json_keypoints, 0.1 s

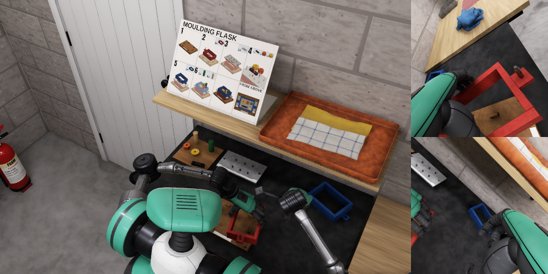R 403 -217 1085, 0 0 -100, 99 16 0, 32, tips 15 14 124, 15 79 125, 6 44 74, -10 40 66, -21 39 60. L 400 -48 903, 1 0 -100, -25 97 0, 96, tips 15 8 123, 21 -116 117, 4 -116 119, -12 -115 117, -28 -110 97. Base. Camera -346 -450 2186, 57 43 -70, 57 -82 -4
{"right": {"points": [403.1, -217.1, 1205.1, 376.8, -221.2, 1085.2, 428.3, -212.6, 1085.0], "thumb": [14.9, 14.4, 124.2], "index": [14.7, 79.3, 125.3], "middle": [6.3, 43.9, 73.9], "ring": [-10.1, 40.0, 66.2], "little": [-21.1, 38.9, 59.6]}, "left": {"points": [398.8, -47.7, 1023.1, 385.1, 8.4, 903.0, 414.3, -103.8, 903.2], "thumb": [14.8, 8.0, 123.1], "index": [21.1, -115.9, 116.6], "middle": [4.1, -115.8, 119.0], "ring": [-12.3, -115.2, 116.6], "little": [-28.3, -110.4, 97.5]}, "base": [0.0, 0.0, 0.000]}

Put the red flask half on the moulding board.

{"right": {"points": [403.0, -218.4, 1204.9, 377.0, -222.3, 1085.0, 428.0, -213.9, 1084.8], "thumb": [15.0, 14.5, 124.3], "index": [14.8, 78.8, 125.0], "middle": [6.3, 43.9, 74.0], "ring": [-10.1, 40.1, 65.6], "little": [-20.8, 38.8, 59.7]}, "left": {"points": [398.3, -48.3, 1023.8, 385.2, 6.8, 903.5, 413.9, -103.6, 904.0], "thumb": [14.4, -16.1, 125.9], "index": [20.9, -105.3, 120.4], "middle": [4.7, -107.8, 121.0], "ring": [-12.7, -111.1, 118.2]}, "base": [-18.8, 32.1, 0.025]}
